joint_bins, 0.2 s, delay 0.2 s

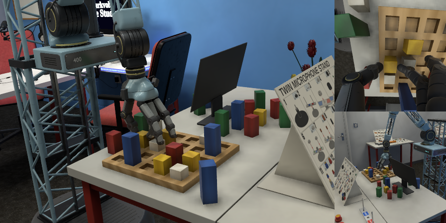R joints 9 37 -3 129 10 14 -26, 546 -101 871, 2 0 -100, 100 8 2, 37, tips 0 -31 176, 30 98 175, 0 29 178, -30 97 174. Torso joints 568. Camera 1394 -863 1302, -66 68 -31, 73 67 -7

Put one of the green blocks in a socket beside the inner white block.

127 125 127 129 128 130 129 68 128 127 128 128 135 123 128 130 128 128 134 124 128
